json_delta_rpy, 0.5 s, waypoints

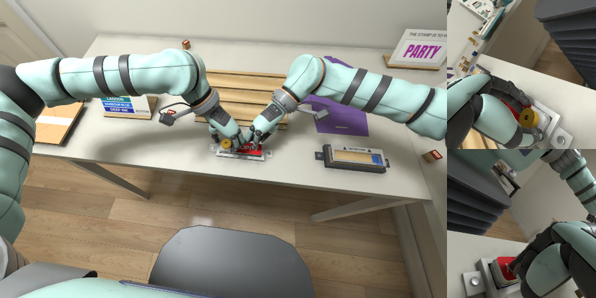R 407 -26 32, -29 21 -93, -61 72 35, 0, tips 18 37 67, 15 40 104, 5 36 62. L 403 47 39, 0 1 -100, 33 94 1, 34, tips 14 -16 105, 21 -63 105, 6 -62 105. Base. Camera 182 11 458, 44 9 -90, 13 -99 -3

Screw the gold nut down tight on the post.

{"right": {"position": {"x": -0.1, "y": -0.2, "z": -4.8}, "rotation": {"roll": -0.2, "pitch": -0.1, "yaw": 0.0}, "thumb": {"thumb_x": 0.0, "thumb_y": 0.1, "thumb_z": -0.3}, "index": {"index_x": 0.1, "index_y": 0.6, "index_z": -0.2}, "middle": {"middle_x": 0.1, "middle_y": 0.0, "middle_z": 0.7}}, "left": {"position": {"x": 1.2, "y": -0.7, "z": 0.7}, "rotation": {"roll": -0.9, "pitch": 0.1, "yaw": 53.0}, "grip": 0.41, "thumb": {"thumb_x": -0.2, "thumb_y": -0.5, "thumb_z": 0.0}, "index": {"index_x": -1.0, "index_y": 1.0, "index_z": 0.0}, "middle": {"middle_x": -0.7, "middle_y": -1.2, "middle_z": -0.1}}}
